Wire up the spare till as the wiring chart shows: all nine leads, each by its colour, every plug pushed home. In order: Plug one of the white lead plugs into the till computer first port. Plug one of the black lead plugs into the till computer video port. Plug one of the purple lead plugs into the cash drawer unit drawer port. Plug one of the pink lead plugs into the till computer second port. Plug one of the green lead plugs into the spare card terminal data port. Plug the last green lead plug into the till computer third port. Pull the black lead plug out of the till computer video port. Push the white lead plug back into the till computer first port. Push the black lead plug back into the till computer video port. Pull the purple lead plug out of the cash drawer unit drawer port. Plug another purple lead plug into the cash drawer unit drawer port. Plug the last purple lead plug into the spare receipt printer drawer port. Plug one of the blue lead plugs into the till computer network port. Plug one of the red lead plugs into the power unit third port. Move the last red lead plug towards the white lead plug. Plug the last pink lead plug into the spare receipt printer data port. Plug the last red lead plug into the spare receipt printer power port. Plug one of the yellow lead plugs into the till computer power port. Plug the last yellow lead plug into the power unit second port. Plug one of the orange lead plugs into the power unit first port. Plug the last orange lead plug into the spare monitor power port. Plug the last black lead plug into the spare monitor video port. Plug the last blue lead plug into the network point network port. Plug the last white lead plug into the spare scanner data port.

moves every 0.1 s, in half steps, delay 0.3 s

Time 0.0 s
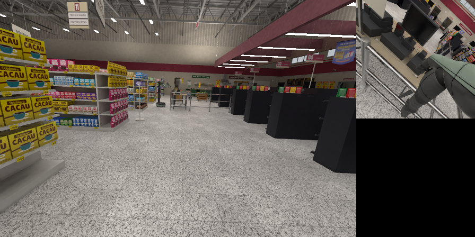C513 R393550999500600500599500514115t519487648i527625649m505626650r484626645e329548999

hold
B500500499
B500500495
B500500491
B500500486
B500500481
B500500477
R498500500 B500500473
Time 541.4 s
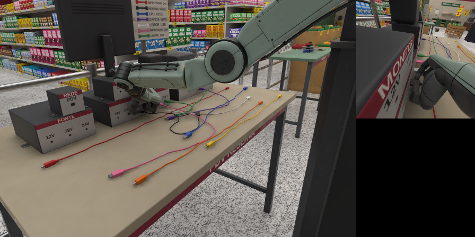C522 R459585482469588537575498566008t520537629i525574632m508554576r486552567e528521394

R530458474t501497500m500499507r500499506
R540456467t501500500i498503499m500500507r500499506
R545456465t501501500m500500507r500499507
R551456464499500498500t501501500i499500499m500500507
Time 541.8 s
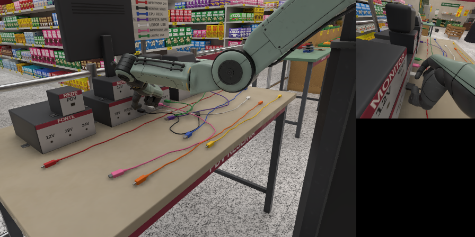C522 R463577480469588537575498566014t521533628i525578632m508553578r486550570e532526392

R560456459r500499505
R570458457499500498500m500500503
R578460455498500496500
R567470463
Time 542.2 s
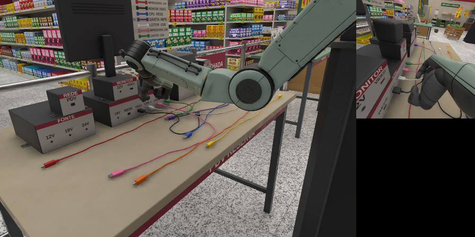C522 R473567472469588537575498566014t522533629i523580631m508553588r486549578e542536385

R533486482
hold
R498502501
hold
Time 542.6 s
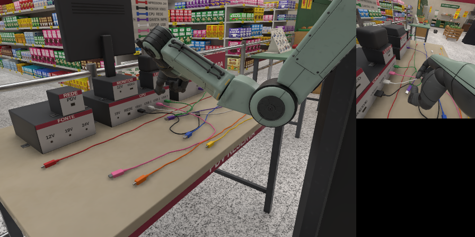C522 R488559463470588536575498567014t522533629i523580630m508552589r486549579e552544379

B498500500
R502500499 B493500500
B485500500
B476500500
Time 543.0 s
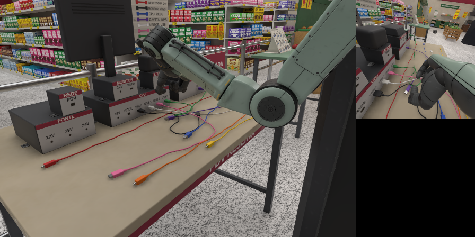C522 R488560463471589536575498566014t522533629i523580630m508552589r486549579e553545379

B467500499
B460500499
B454500499
B449500499
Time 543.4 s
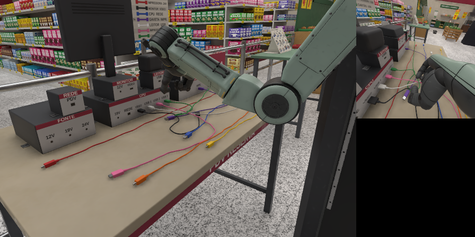C522 R493560469471589536575497566014t522533629i523580630m508552589r486549579e557545383

B445500499
B442500499
B440500498
B440500498
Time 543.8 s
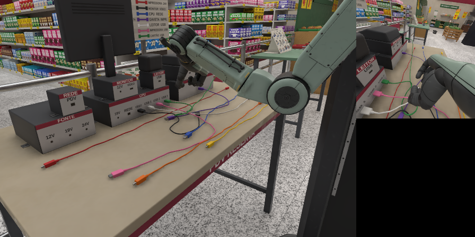C522 R508560485471589536575498566014t522533629i523580630m508552589r486549579e570545399

B441500499
B443500499
B447500499
B452500499
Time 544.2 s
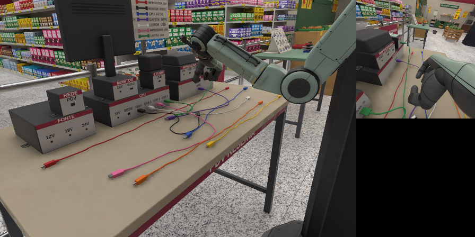C522 R526560506471589536575498566014t522533629i523580630m508552589r486549579e588545419

B457500499
B464500499
B472500499
B480500499
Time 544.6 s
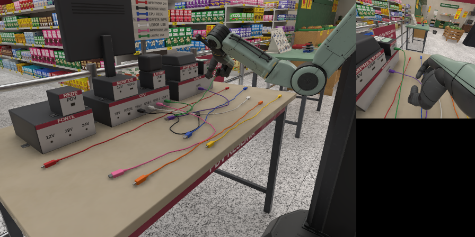C522 R542560524471589536575498566014t522533629i523580630m508552589r486549579e604545437

B489500500
hold
hold
hold
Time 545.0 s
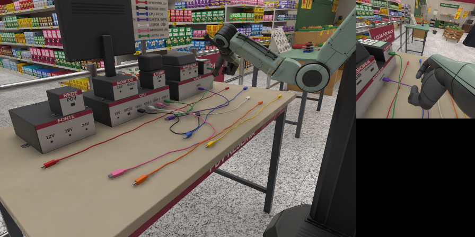C522 R550560533471589536576498565014t522533629i523580630m508552589r486549579e613545447

hold
hold
R524532513497498499500
R544566523496496495500
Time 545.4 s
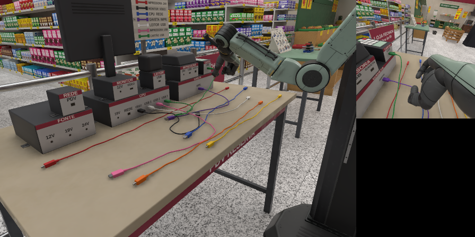C522 R550560532471589536576498565014t522533629i523580630m508552589r486549579e613545447

R544580530496496495500
R528578535496496497500
R507568532496498497500
R491550527
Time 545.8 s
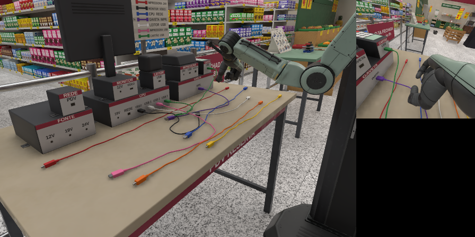C522 R556569536473590534574498567014t522533629i523580630m508552589r486549579e618546447

R490526516499498498500
R495508504
R500498500
hold
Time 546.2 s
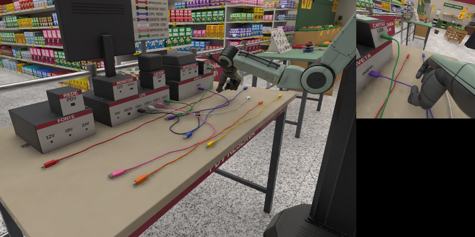C522 R557583542474591531573498568014t522533629i523580630m508552589r486549579e620547449

hold
hold
R485512514
R471526527501502502500
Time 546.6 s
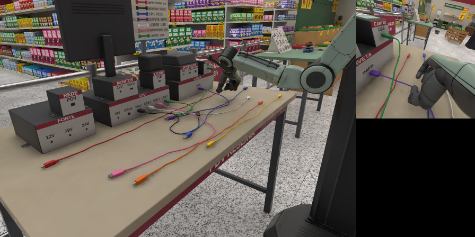C522 R557583543474591531573498569014t522533629i523580630m508552589r486549579e619546449

R474532524
R485534514
R494530505
R499522503
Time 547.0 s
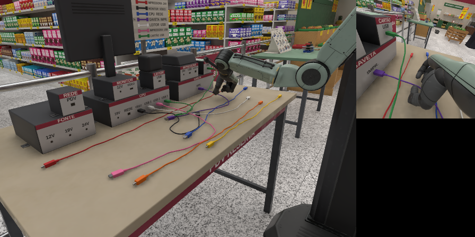C522 R552587546473591531573498568014t522533629i523580630m508552589r486549579e616544452

R500512500
hold
R500504500
hold
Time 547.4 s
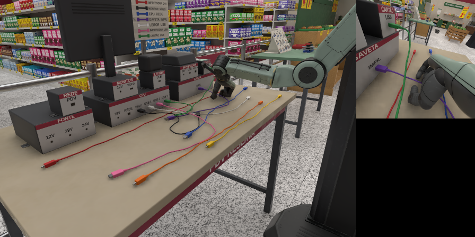C522 R551592548473591531573498568013t522534628i523580630m508552589r486549579e614543453

Rt500500501i500498500
R503506501t500504501i501495500
R503506501501498497500
Ri501495500
Ri500495500
Ri500495500
Rt499502500i500495500
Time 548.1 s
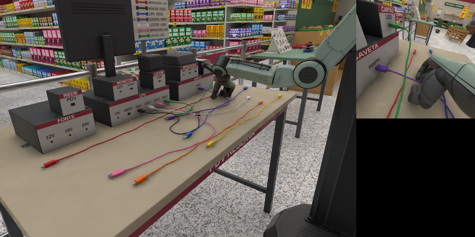C522 R551592548473591531573498568009t523536628i524576630m508552589r486549579e614543453

Rt499503500i501495500
R503508501i501495500
Rt499503501i501495500
Rt499503501i500495500
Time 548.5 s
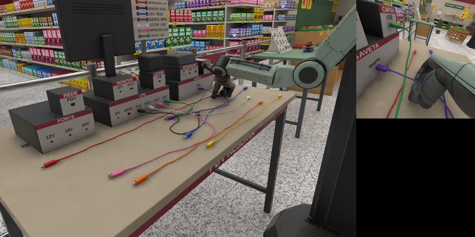C522 R551592548473591531573498569004t523538628i524570631m508552589r486549579e614543453

Rt499503501i500495500
Rt499504501i501495499
Rt499504501
R504506500
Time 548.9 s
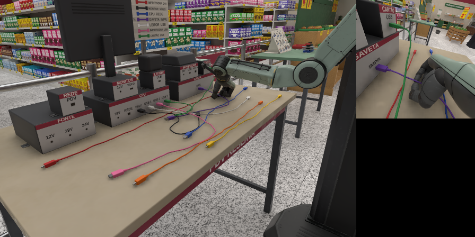C522 R551592548473591531573498569000t524542628i525564631m508552589r486549579e614543453

R510500506t499501499
R519494511t500509495i502490493m500500498r500500498
R524488513500502500500t501517490i503483487m500500496r500500496
R531484514t501516492i504484489
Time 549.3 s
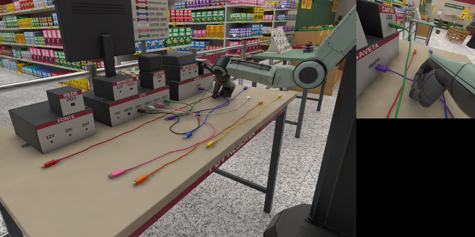C522 R551592548473591531573498569000t524544629i526562631m508553589r486549579e615543453

R538484515t501517492i504484489m500500496r500500497
R547488515t501519490i504482487m500500496r500500497
R552490515t501520489i504481486m500500496r500500497
R548488517501500502500i504481487m500500496r500501497
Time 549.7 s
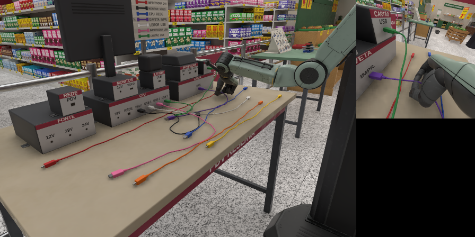C522 R556589552474591532573498568000t524545627i526560630m508553586r486549576e617544454

R544492517t501517491i504483488m500500496r500501497
R543496515t500513494i503487492r500501497
R543494515t499509496i502490494m500500497r500501497
R545494516t499509497i502491495m500500497r500501497
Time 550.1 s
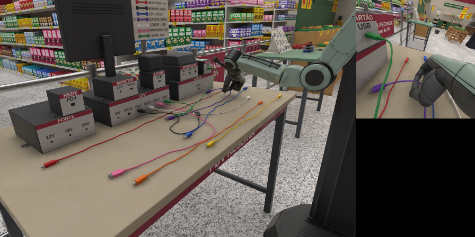C522 R567587555474591531573498568000t524545627i526560630m508553581r486549572e622546454

R546494517m500501497
R544494517r500501498
R543496515
R544496517
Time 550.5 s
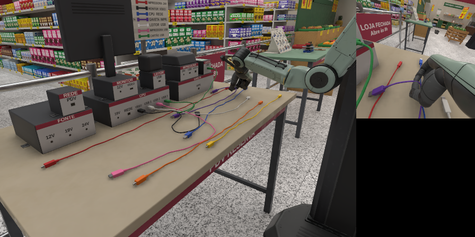C522 R576586559474591531573498568000t524545628i525561630m508553577r486551568e627548453

R544496517
R543496515
R535498512
R526498507
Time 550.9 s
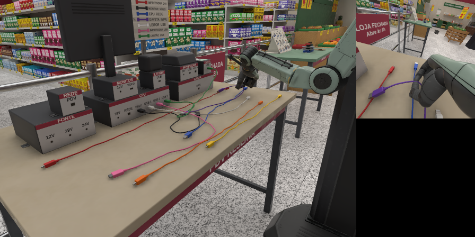C522 R586585563474591531573498568000t524545628i525561630m508554575r486552567e632549453

hold
R503500501
hold
hold
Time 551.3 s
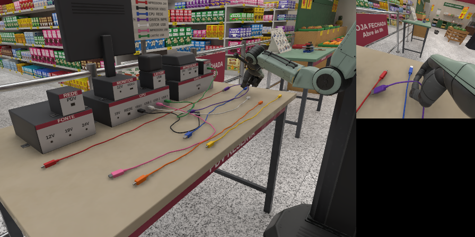C522 R593584565474591531573498568000t524545628i525561631m508554575r486552567e635550453

hold
B497500500
B487500501
B473500502
B461500502
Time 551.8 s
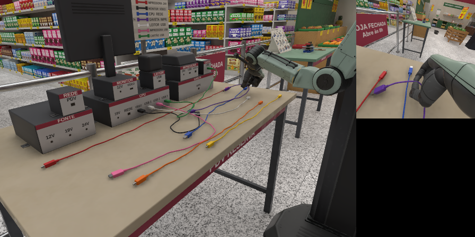C522 R593585565474591531573498568000t524545628i525561630m508554575r486552567e635550453

B456500502
B457500502
B465500502
B477500502
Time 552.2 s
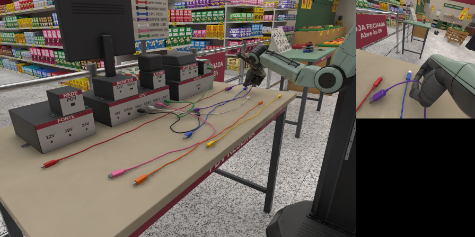C522 R599584573474591532573497568000t524545628i525561631m508554575r486552567e642550461

B490500501
hold
hold
hold
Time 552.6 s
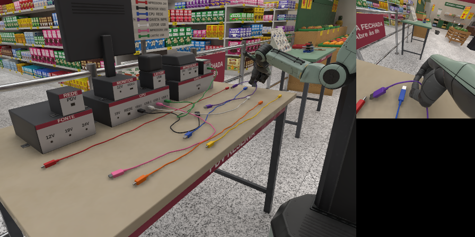C522 R610585584473591531573498569000t524545628i525561631m508554575r486552567e652550472

hold
hold
hold
hold
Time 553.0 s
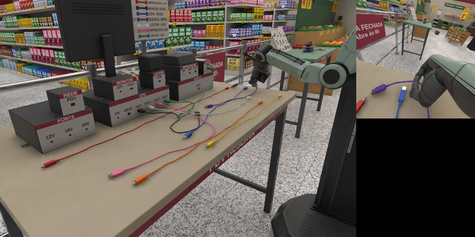C522 R609584584473591531573498569000t524545628i525561631m508554575r486552567e652550472

R505510493
R510520488
R510522488
R507522488
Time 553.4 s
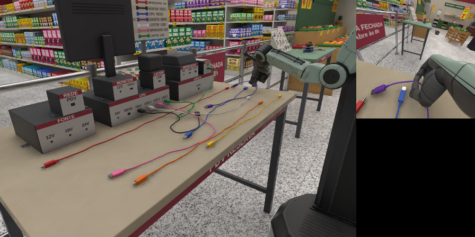C522 R609584584473591531573498569000t524545628i525561631m508554575r486552567e652550472

R506520490
R504512494
R501506497
hold
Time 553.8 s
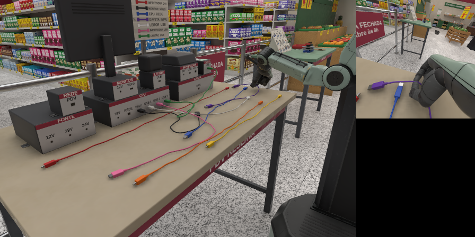C522 R611589582473591531573498569000t524545628i525561631m508554575r486552567e655551469

hold
hold
Rt500507497i502493495m500500501r500500501
R501498502t499498499i500504498m500501504r500498506
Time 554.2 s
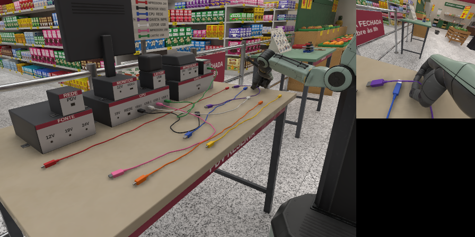C522 R612591581473591531573498569000t524545628i525561631m508554575r486552567e655552468

Rt498489502i497517500m500498509r500500508
Rt499485502i496521500m500499508r500498510
Rt499486502i497518501m500500507r500498508
Rt500493499i499508500m500500506
Rt500498499
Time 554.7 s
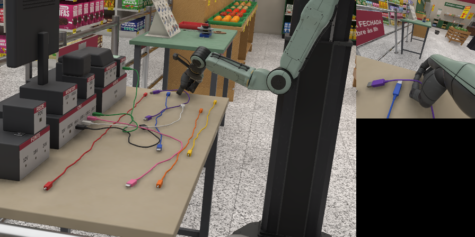C516 R507639832461591513526498597000t523542628i526566629m508554580r486550572e603599759

hold
hold
hold
hold
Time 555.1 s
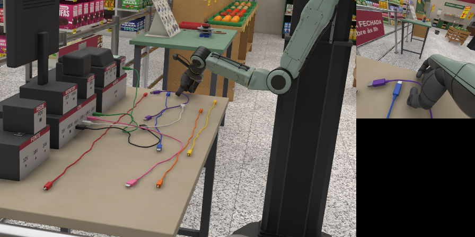C516 R507639832461591513526498597020t522529629i523583630m508552588r486548580e603599759

hold
R500500498
R501498494
R499496492
R499494490
R499488490
R499476492
R499460494
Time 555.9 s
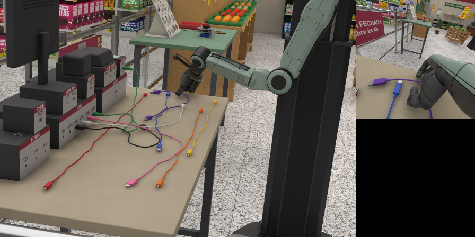C516 R507638831461591513526498597019t522530628i523583630m508552589r486548580e603600759

R499446494
R498454496
R500478500
hold
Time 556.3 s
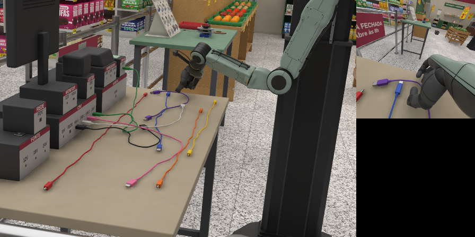C516 R506633829461591513526498597019t522530628i523583630m508552589r486548580e603599758

hold
hold
R492472475500488500500t500503500i500497500
R487448448500478502500t500505500i501495500
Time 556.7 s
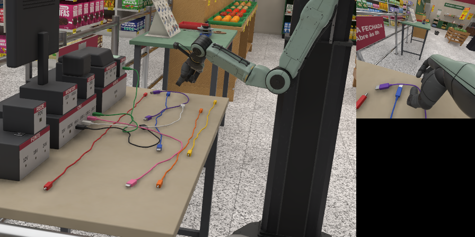C516 R506627829461591513526498597019t522530628i523583630m508552589r486548580e601599759

R485452432500472502500
R483468426500466502500
R480476422500464502500i500499500
R478482421500466502500
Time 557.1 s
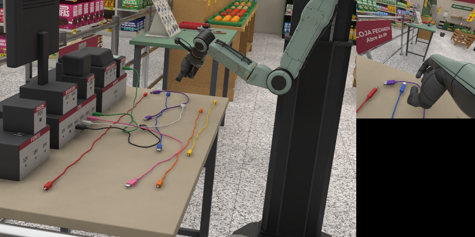C516 R504620821459591508515498599014t523533628i523580630m508552589r486548580e602599757

R478486421498466502500t500498500i500498500r500500499
R480488420498464502500t500503498i500494498m500500497r500501497
R480490420498464502500t500499500i499500500m500500501r500501500
R478494421498464502500t500504499i500498499m500500499r500500499
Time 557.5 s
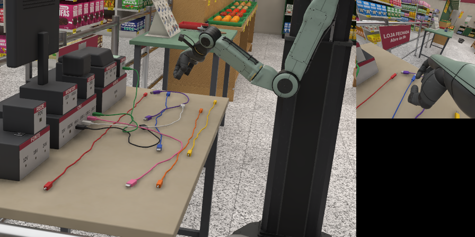C516 R500614803457590498488497599012t522535628i524578630m508552589r486548580e607601753

R478496421498464502500t500499501i500503501m500500502r500499502
R478498419498466502500t500500501i500502501
R478502419498466502500r500500501
R478506419498464502500
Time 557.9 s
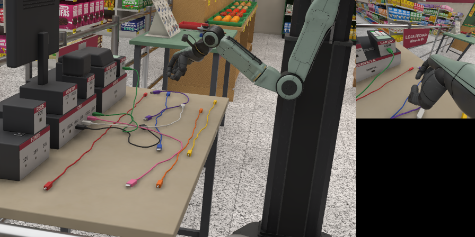C516 R495613785459590485462498592009t522536628i524576629m508552588r486549578e609602751

R478510419496464502500
R478514421496466502500
R476518423498466502500
R476526423498464502500
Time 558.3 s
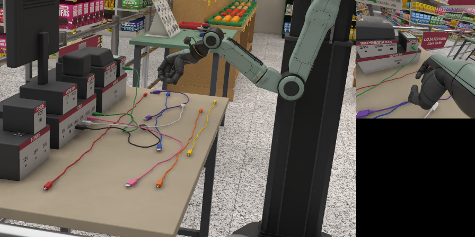C516 R491613766464590474439498579011t522535629i524578631m508552589r486548580e610602749

R479536428496466502500
R481546434496470502500
R485556452498480502500
R493558471
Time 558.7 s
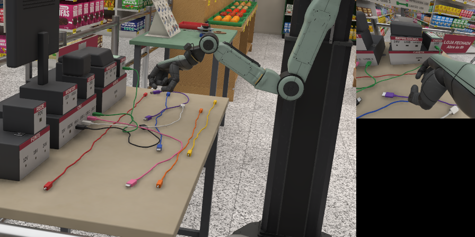C516 R486618748471589465420498560011t522535629i524578631m508552589r486548580e609602748

R497538488
hold
hold
hold
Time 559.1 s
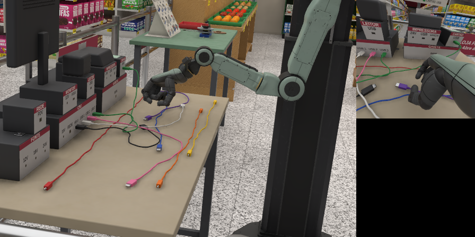C516 R484629738476589460413499550011t522535629i524578631m508552589r486548580e609602747

hold
hold
R494510483
R485520466
R483528466
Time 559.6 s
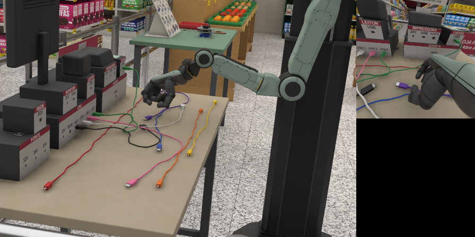C516 R484630739475588460413498550011t522535629i524578631m508552589r486548580e610602747

R488530475
R493530485
R497526492
R498522496
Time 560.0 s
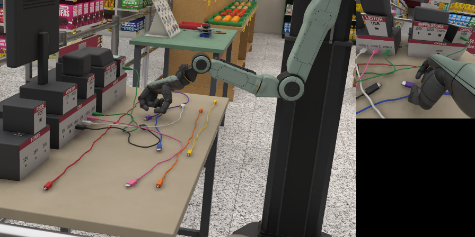C516 R481635733476588460413499550011t522535629i524578631m508552589r486548580e608602746

R498518498
R500512500500502500500
hold
R500508498500500500500t499499501
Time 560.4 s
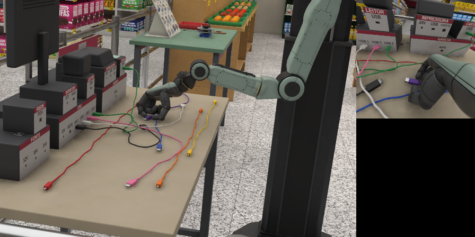C516 R480640731475588460413498550011t523535628i524578631m508552589r486548580e608602745

hold
Rt499501501i500498500
Rt499504501i500495500
R500510500
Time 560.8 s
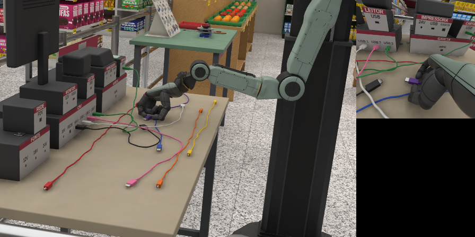C516 R480640731475588460414498551010t523536628i524578631m508552589r486548580e608602745

R498510500t499499501i500495500
Ri501495500
Ri501495500
Ri501495500
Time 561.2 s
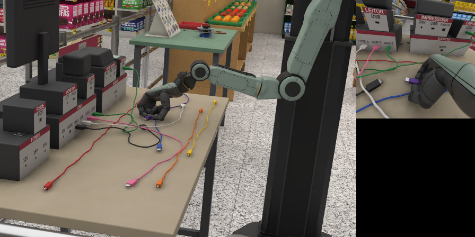C516 R480640731475588460414498550006t523538628i524573631m508552589r486548580e608602745

Ri500495500
Rt499500501i500499500
Rt500509498i501492496m500500498r500500498
Rt501517493i503485490m500499496r500500496
